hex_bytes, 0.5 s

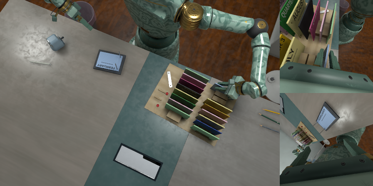R -296 1005 646, 58 77 -26, -46 57 68, 110. L 400 1149 350, -53 79 31, 50 0 87, 19. Base. Camera 1991, -2 96 26, 100 2 0

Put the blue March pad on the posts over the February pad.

8008008008008008000008047FD7FB80F7EF80CFFF800800800
